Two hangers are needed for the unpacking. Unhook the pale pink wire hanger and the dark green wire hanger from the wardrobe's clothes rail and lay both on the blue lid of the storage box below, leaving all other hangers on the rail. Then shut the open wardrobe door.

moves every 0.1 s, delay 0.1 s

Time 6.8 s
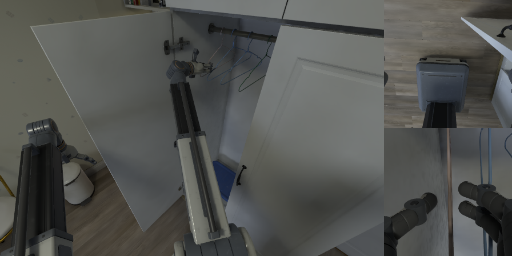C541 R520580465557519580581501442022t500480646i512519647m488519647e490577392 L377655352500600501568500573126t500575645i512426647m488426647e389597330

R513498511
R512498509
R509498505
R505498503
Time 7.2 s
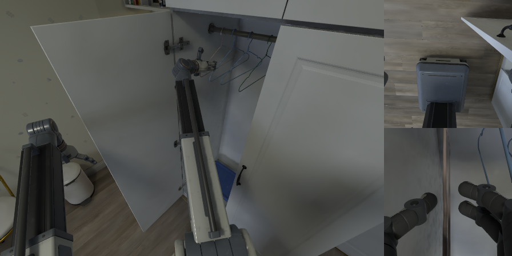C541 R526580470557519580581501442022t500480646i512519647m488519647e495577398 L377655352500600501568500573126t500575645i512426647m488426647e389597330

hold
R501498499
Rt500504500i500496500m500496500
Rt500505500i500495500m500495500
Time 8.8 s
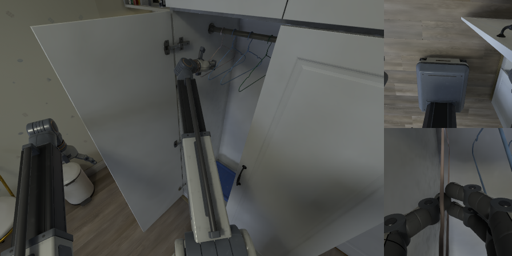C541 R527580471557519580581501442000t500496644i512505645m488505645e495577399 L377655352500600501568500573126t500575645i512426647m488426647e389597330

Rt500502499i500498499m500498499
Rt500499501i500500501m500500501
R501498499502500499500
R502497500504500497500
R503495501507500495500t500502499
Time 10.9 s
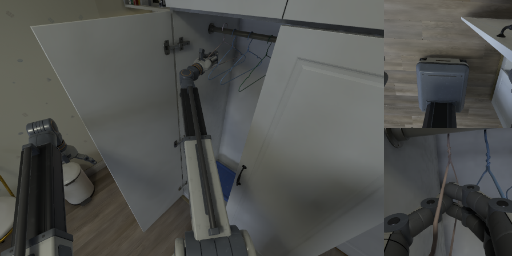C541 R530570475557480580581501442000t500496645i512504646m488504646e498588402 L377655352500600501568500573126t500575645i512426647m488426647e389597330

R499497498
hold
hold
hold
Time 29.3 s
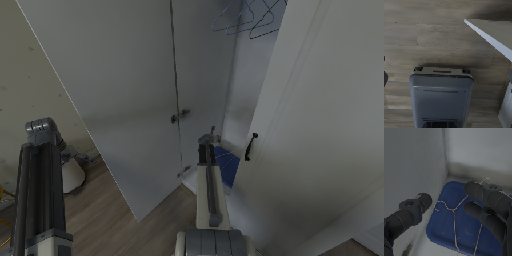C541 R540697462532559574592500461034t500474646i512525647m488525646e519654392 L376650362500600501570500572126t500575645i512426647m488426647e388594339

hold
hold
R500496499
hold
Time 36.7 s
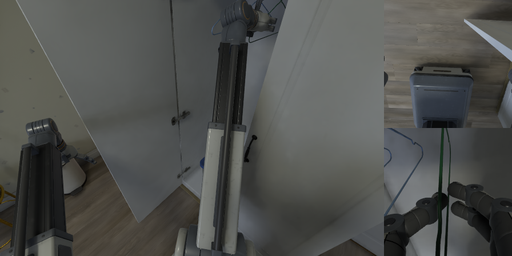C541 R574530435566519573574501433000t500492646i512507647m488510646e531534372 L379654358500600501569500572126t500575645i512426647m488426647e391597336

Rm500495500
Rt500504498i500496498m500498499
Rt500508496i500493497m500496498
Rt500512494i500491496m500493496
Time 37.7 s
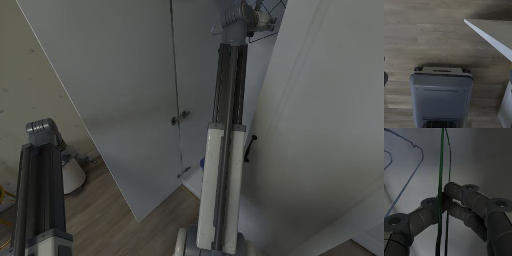C541 R575529436566516573574501433000t500496645i512504647m488506646e532536372 L379654358500600501569500572126t500575645i512426647m488426647e391597336

R504493501510500491500
R505492502511500490500
R504492502511500490500
R503492502510500492500
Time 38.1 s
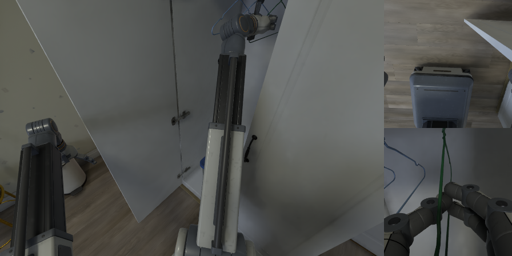C541 R576526437567498574574501433000t500496645i512504647m488506646e532543372 L379654358500600501569500572126t500575645i512426647m488426647e391597336

R502490501507500494500
R502488501505500495500
R502487500503500497500t500504498i500495498m500497499
R502489500502500498500t500507496i500493497m500495498
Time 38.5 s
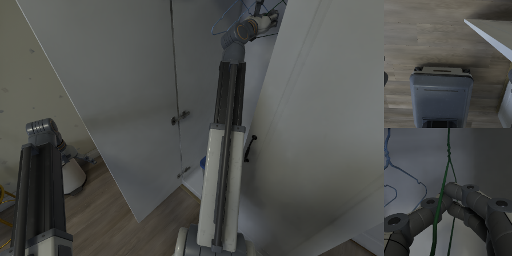C541 R577522438566483573575501433000t500496645i512504647m488506646e533547374 L379654358500600501569500572126t500575645i512426647m488426647e391597336

R501490499502500499500t500506497i500494497m500496498
R501493499
Ri500495498m500497499
hold
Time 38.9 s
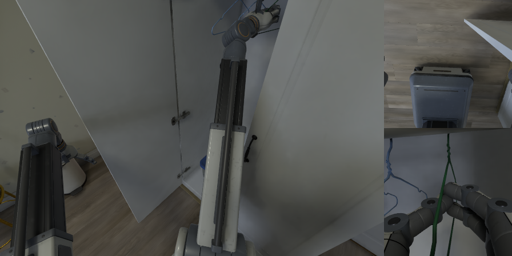C541 R578519439566480573575501433000t500497645i512504646m488505645e534546374 L379654358500600501569500572126t500575645i512426647m488426647e391597336

hold
hold
hold
R500497499
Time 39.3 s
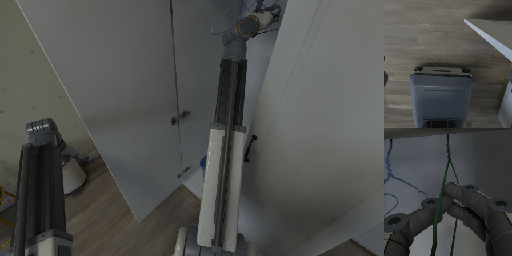C541 R578519439566480573575501433000t500497645i512504646m488505646e534546374 L379654358500600501569500572126t500575645i512426647m488426647e391597336

R502494501
R505491503
R508489505
R509489506
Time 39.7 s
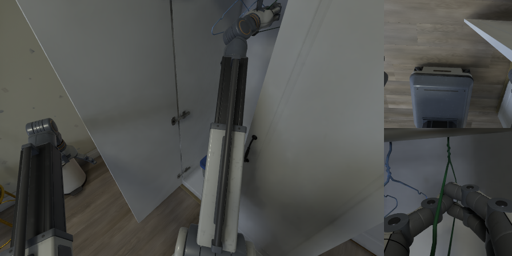C541 R579517440566480573574501433000t500497645i512504646m488505646e535544375 L379654358500600501569500572126t500575645i512426647m488426647e391597336

R510492507
R511496508
R511505507
R509513505
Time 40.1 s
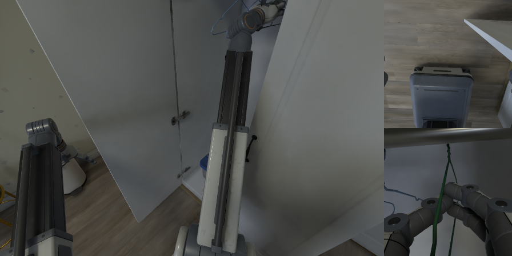C541 R583515443566481573574501433000t500497645i512504646m488505646e539542379 L379654358500600501569500572126t500575645i512426647m488426647e391597336

R506522502
R503528500
R501533498
R500538497
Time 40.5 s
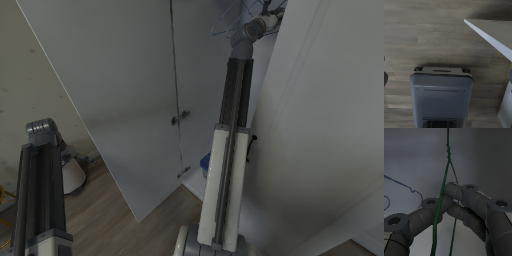C541 R586523445566480573575501433000t500497645i512504646m488505646e541549380 L379654358500600501569500572126t500575645i512426647m488426647e391597336

R500543497
R500547498
R500552498499501500500
R500555498
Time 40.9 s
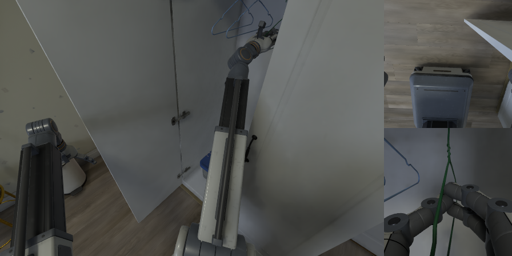C541 R586544445566480573574501433000t500497645i512504646m488505646e540570378 L379654358500600501569500572126t500575645i512426647m488426647e391597336

R500556499
R500557499
R500557499
R500557499499500501500
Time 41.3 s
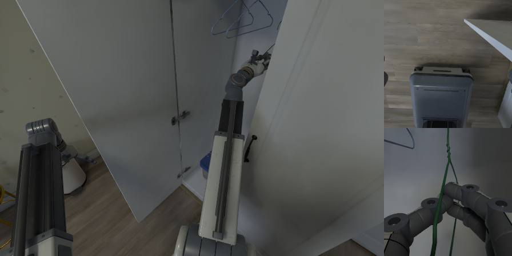C541 R586565445566480572574500433000t500497645i512504646m488505646e540585377 L379654358500600501569500572126t500575645i512426647m488426647e391597336

R501556500498500502500
R501556501497501503500
R501556501496501503500
R500557501496501503500t500506497i500494497
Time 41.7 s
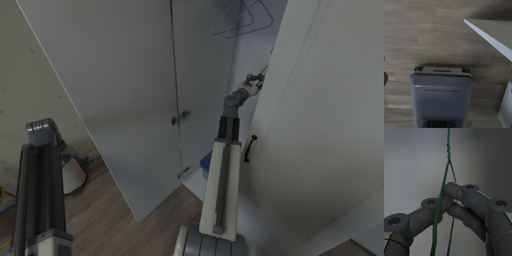C541 R586593445567484573574500432000t500497645i512504646m488505646e539608377 L379654358500600501569500572126t500575645i512426647m488426647e391597336

R500557501497501503500
R501556501497501504500t500505498i500495498
R501556501496501504500i500495498
R501556501496501503500t500506498i500494498
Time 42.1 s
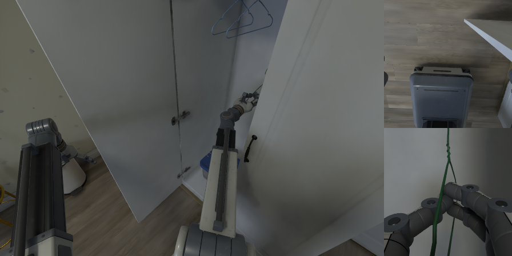C541 R586617446568491572573500431000t500497645i512504646m488505646e539624378 L379654358500600501569500572126t500575645i512426647m488426647e391597336

R500556501497501503500t500505498i500495498
R501556501497501503500
R501556501496501503500
R501557501496501504500t500506497i500494497m500496498
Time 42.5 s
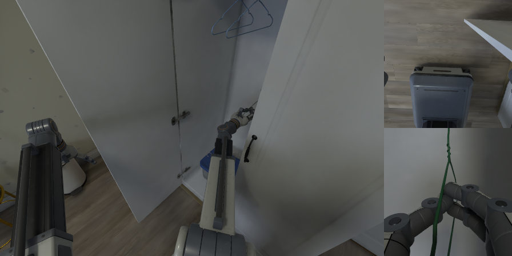C541 R586638447569496572572500431000t500497645i512504647m488505646e539637379 L379654358500600501569500572126t500575645i512426647m488426647e391597336

R501556501497501504500m500497499
R501556501497501503500i500495498
R501556501497501503500t500505498
R500556501496501504500
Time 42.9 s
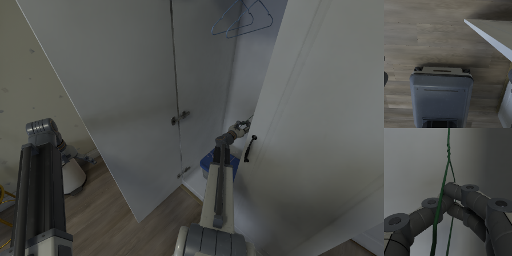C541 R587663448570502571571500430000t500497645i512504646m488505646e539654381 L379654358500600501569500572126t500575645i512426647m488426647e391597336

R500554502496501503500t500506497i500494497m500496498
R501549501497501503500
R501537501t500505497
R501524500499500502500t500506497 L500499499
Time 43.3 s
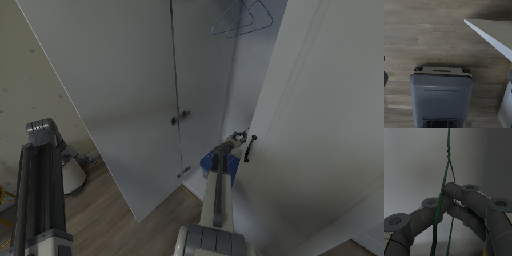C541 R587686449571509570570500429000t500497645i512504646m488505646e539670384 L379654358500600501569500572126t500575645i512426647m488426647e391597336

R500511499t500505498i500494498m500497499
hold
R500498499
hold
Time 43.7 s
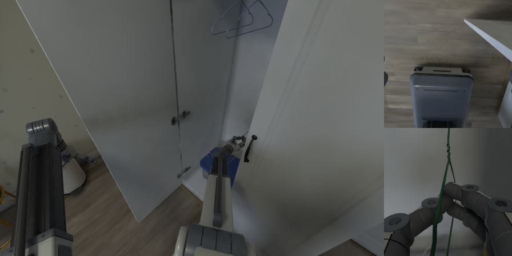C541 R587693449571510570570500429000t500497645i512504647m488505646e539675384 L379654358500600501569500572126t500575645i512426647m488426647e391597336

Rt500506497
R500501499 L500502499
R500506499e500508500 L500507499e500508500
R500513499e500514500 L500513499e501515500
R500518500e500519501 L500518499e501519499
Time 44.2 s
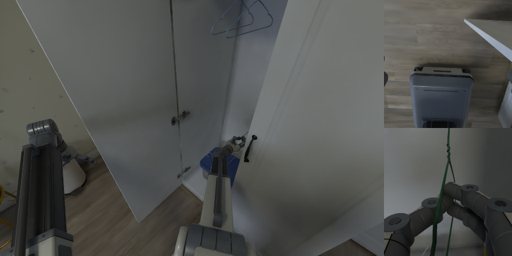C541 R587694449571511570570500429000t500497645i512504647m488505646e539676384 L379656358500600501569500572126t500575645i512426647m488426647e391598336

R500521500e500523501 L500521499e500522500
R500526499e500527501 L500527499e500527500
R500526499e500527500 L500526499e500527500
R500521499e500522500 L500521499e501523500
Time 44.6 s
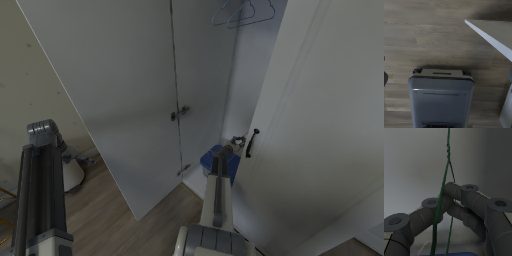C540 R584693449571511570570500429000t500497645i512504647m488505646e536676384 L376655357500600501569500573126t500575645i512426647m488426647e388597335

R500518499e500520500 L500518499e500520500
R500519499e500520500 L500519499e501521499
R500520500e500522500 L500521499e501522499
R500518500e500520501 L500519499e500521500
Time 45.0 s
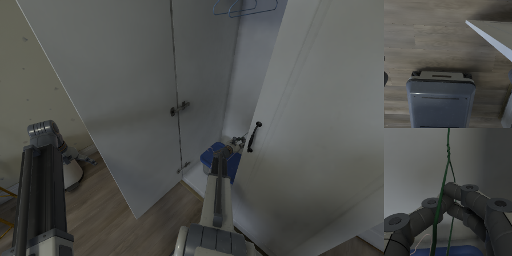C541 R585693448571511570570500429000t500497645i512504647m488505646e538675383 L378654356500600501569500573126t500575645i512426647m488426647e390597334

R500519499e499521500 L500520499e500521500
R500518499e499520500 L500519499e500520500
R500518499e500520500 L500519499e500520500
R500519499e500521500 L500519499e500521500
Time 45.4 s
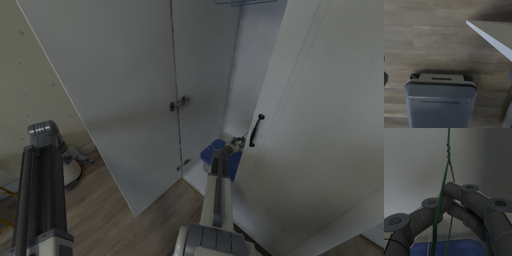C540 R582691449572511568569500427000t500497645i512504647m488505646e532673385 L372653362500600501570500571126t500575645i512426647m488426647e383595339

R500522499e500523500 L500522499e500523500
R500519500e500520501 L500519500e500520500
R500515500e500517501 L500515500e500517500
R500516499e499518500 L500517499e500519500
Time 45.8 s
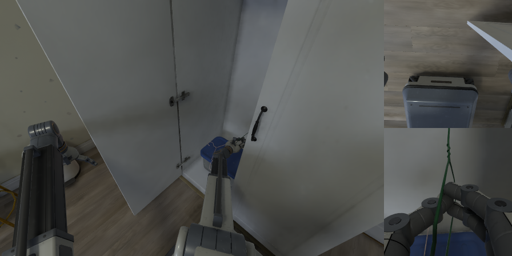C540 R585695447571511569570500428000t500497645i512504647m488505646e537677383 L376657357500600501570500572126t500575645i512426647m488426647e388599335

R500519499e499520500 L500520499e501522499
R500517499e500519500 L500518499e500520500
R500512500e500515500 L500512499e500515500
R500506500 L500506499
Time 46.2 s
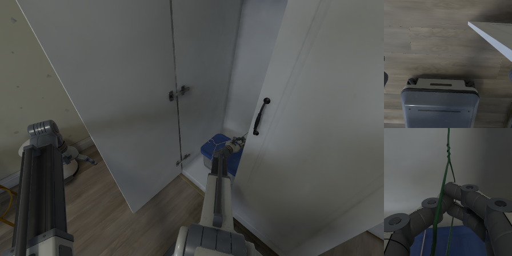C540 R584692449571511570570500429000t500497645i512504647m488505646e536675384 L376654358500600500569500572126t500575645i512426647m488426647e388596335

hold
hold
hold
R500499499
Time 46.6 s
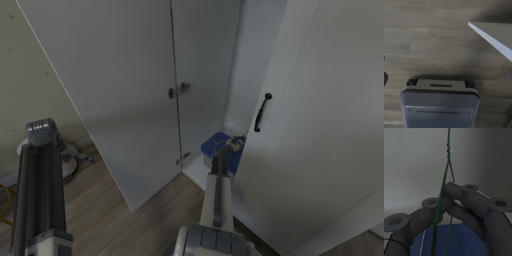C541 R582688442571511570570500428000t500497645i512504647m488505646e534671377 L374650352500600501569500572126t500575645i512426647m488426647e386592329

hold
R500500499499500500500
R500504499498500502500
R499510498496500504500
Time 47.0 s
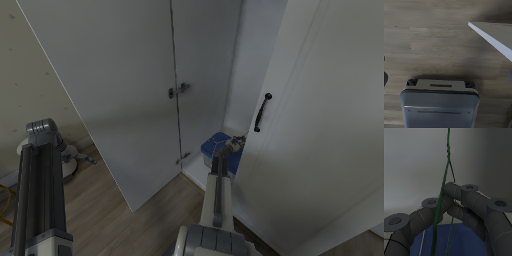C541 R582689442571511569570500428000t500497645i512504647m488505646e534671377 L374650352500600501569500572126t500575645i512426647m488426647e386593329

R499517497494500506500
R497522496492500508500
R496523495492499509500
R493521494492498508500m500496498
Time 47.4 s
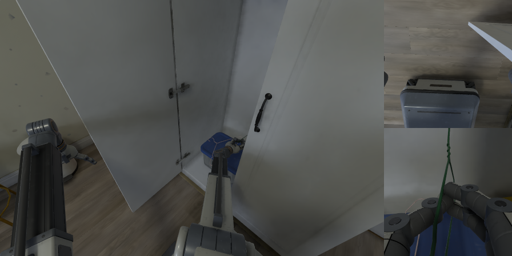C541 R581697441569525568570500428000t500497645i512504647m488505646e534671377 L374650352500600501569500572126t500575645i512426647m488426647e386593329

R490520493492498508500
R488519493492497508500t500501499i500498499m500499500
R487518493492497508500t500502499
R486518494492496507500i500497499
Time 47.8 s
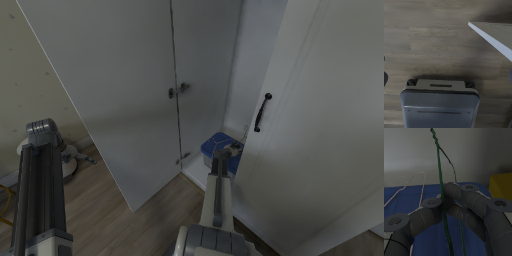C541 R578706438564538567572500431000t500497645i512504647m488505646e534671376 L374650352500600501569500572126t500575645i512426647m488426647e386593329

R484517495492496507500t500504498i500496498m500497499
R483516495492496507500t500503499i500497499m500498499
R482515497492495507500t500502499
R483514500493494506500
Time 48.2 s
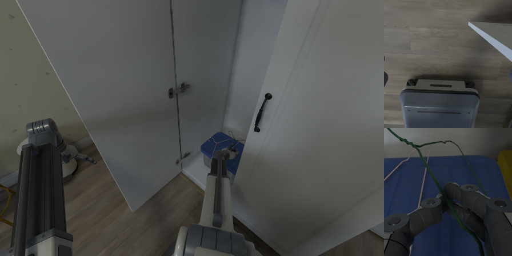C541 R571714436556552565576500435000t500497645i512503647m488505646e532671375 L374650352500600501569500572126t500575645i512426647m488426647e386593329

R484513504493494506500i500498499
R484513509493494506500
R484512513493493505500
R485512514493493505500i500497498
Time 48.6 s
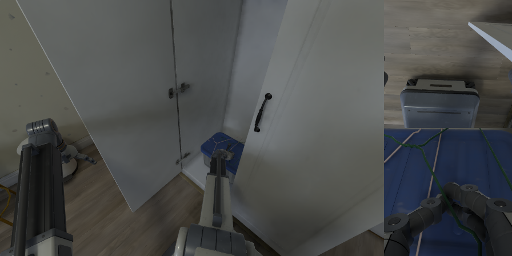C541 R563721439545564563582500442000t500496645i512503647m488505646e532671379 L374650352500600501569500572126t500575645i512426647m488426647e386593329

R486512514492493505500
R487512514492494505500t500506497i500495497m500496498
R488511513492494505500i500495498
R490509511492495505500
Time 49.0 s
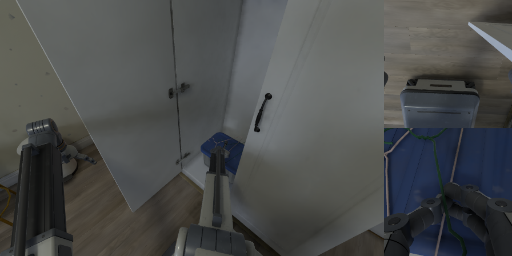C541 R558727444535572559586500449000t500496645i512503646m488505646e532672385 L374650352500600501569500572126t500575645i512426647m488426647e386593329

R493507507494496503500
R496504504497498502500t500504498i500496498m500498499
hold
hold
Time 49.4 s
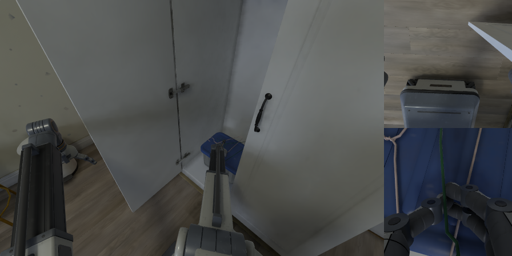C541 R555731447529579555589500454000t500497645i512503646m488505646e533672391 L374650352500600501569500572126t500575645i512426647m488426647e386593329

hold
Rm500497499
hold
Rt500498500i500501500m500502500
Rt500487501i500512501m500512501
Rt500479501i500520501m500519501
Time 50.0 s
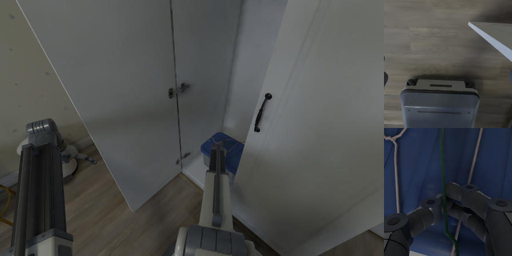C541 R555731447528579555589500454000t500496645i512504646m488505646e533672391 L374650352500600501569500572126t500575645i512426647m488426647e386593329

Rt500479501i500520500m500518501
Rt500487500
hold
hold
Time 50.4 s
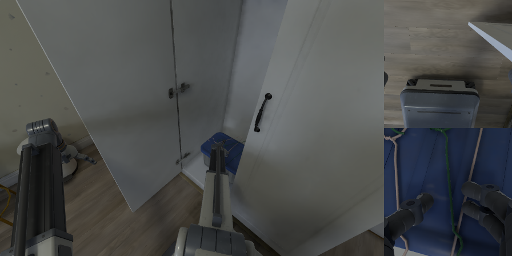C541 R555731447528579555589500454032t500475646i512523646m488524647e533672391 L374650352500600501569500572126t500575645i512426647m488426647e386593329

Rt500499500
R499495498
R499491497
R498485495
R496480493
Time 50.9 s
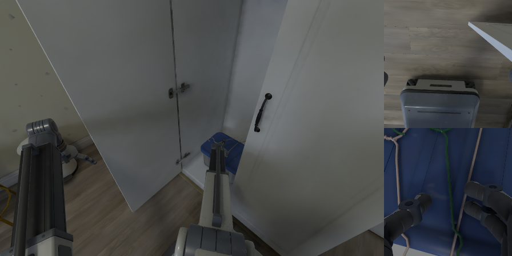C541 R554729447528579555589500454034t500474645i512525646m488525647e533671391 L374650352500600501569500572126t500575645i512426647m488426647e386593329

R495476491
R495475490
R496475491
R496473493501500499500
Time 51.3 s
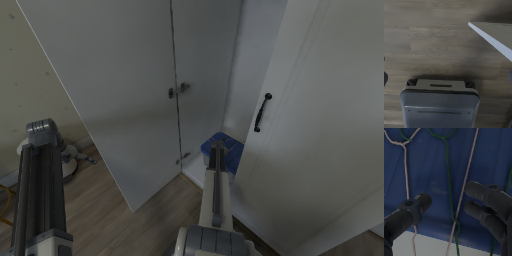C541 R552720443528579555589500454034t500474645i512525646m488525647e531661386 L374650352500600501569500572126t500575645i512426647m488426647e386593329

R496470498505500497500
R497466503509500496500
R499463508513500494500
R501464510514500493500
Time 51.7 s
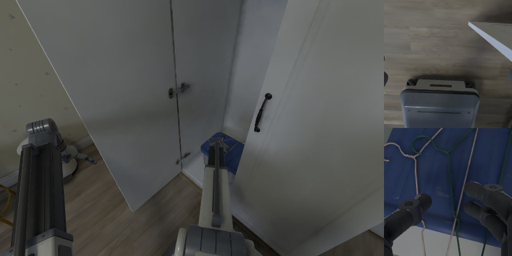C541 R551709443531574560589500454034t500474645i512525646m488525647e528655383 L374650352500600501569500572126t500575645i512426647m488426647e386593329

R501471510512500494500
R500479507509500495500
R500488504
hold
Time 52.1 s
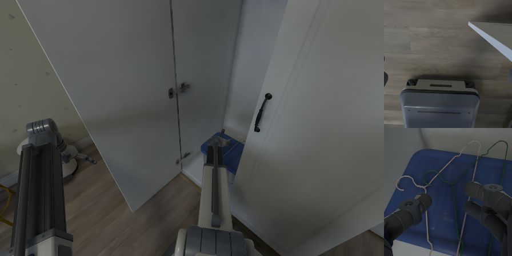C541 R552697447537560571589500454034t500474645i512525646m488525647e526652380 L374650352500600501569500572126t500575645i512426647m488426647e386593329

hold
hold
R491497498500500499500t500493500i500507500m500508500 L495499496500499500500
R480494496500499498500t500484500i500516500m500516500 L488499492500497500500
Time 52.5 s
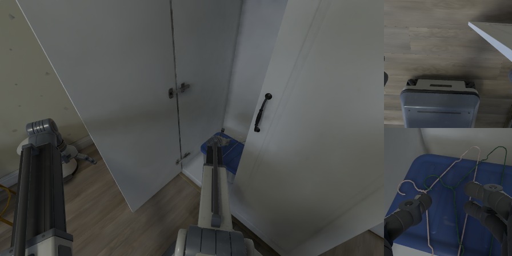C541 R551696447537559571589500454034t500474645i512525646m488525647e525652380 L374650352500600501569500572126t500575645i512426647m488426647e386593329

R464490492500499497500t500478500i500522500m500522500 L478499486500495500500
R452487487500499496500 L471499481500494500500
R444486482500499495500 L466499477500493500500
R442486478500499495500 L465498475500493500500
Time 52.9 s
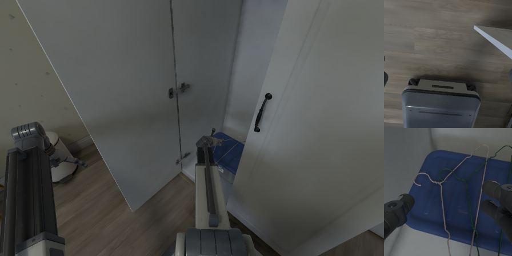C541 R535692443539557572589495455075t500453646i512545647m488545647e514650377 L364650346500600500564500577126t500575645i512426647m488426647e379593325

R442486476500499495500 L465498474500493500500
R442487475501499494500 L466498473500492500500
R442488475502498494500 L468499473500492501500
R441489475503497494500 L471499475500493501500
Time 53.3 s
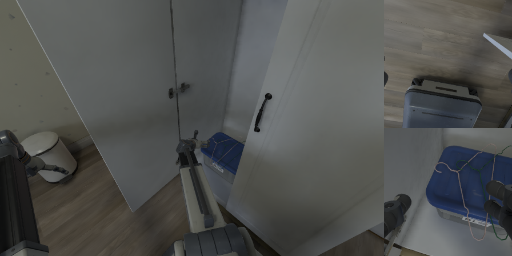C541 R508686433543552573589488457079t500451646i512547646m488547647e487647364 L348650334500600500554499584126t500575645i512426647m488426647e364593314

R442489474503496494500 L478499480500495500500
R444490472504495494500 L486499486500497500500
R447490467505495495500 L494499493
R451490462505496496500
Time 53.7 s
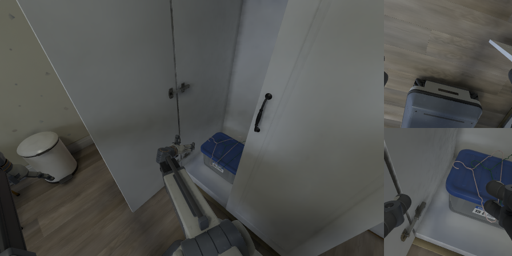C541 R484682421542544579591482461079t500451646i512547646m488547647e469647352 L341650328500600501549499587126t500575645i512426647m488426647e358593309

R455490456505496496500 L500498500
R458491453505496497500
R461490451504497498500
R462489450504497498500
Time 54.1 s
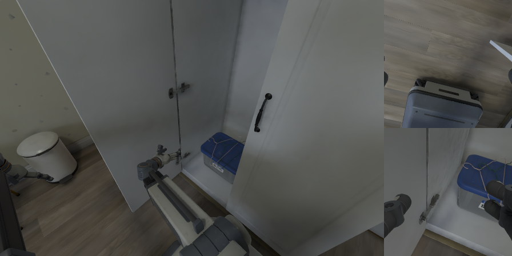C541 R468679405540537584592481465079t500451646i512548646m488547647e459647338 L341650328500600500550500587126t500575645i512426647m488426647e358593309

R461489450504497498500
R459490452504497499500 L500499499
R457490454504498500500
R455489455504499500500
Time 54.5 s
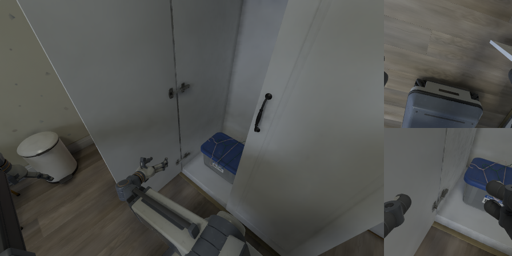C541 R451675385537531587593481467079t500451646i512548646m488547647e449647319 L341650328500600500550500587126t500575645i512426647m488426647e358593309

R454489457504499500500
R452490459504499501500
R450491461505500501500
R448491463505501502500
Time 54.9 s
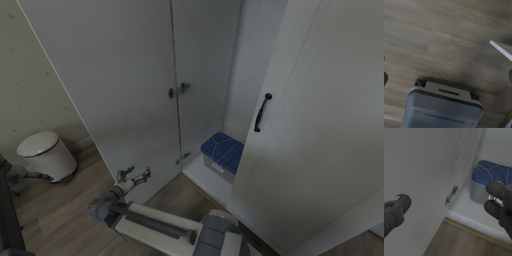C541 R431671367536526590593484468079t500451646i512548646m488547647e434646305 L341650328500600500550500587126t500575645i512426647m488426647e358593309

R447491468506502502500
R448491474506504503500
R451492486507506503500
R457493500508507503500
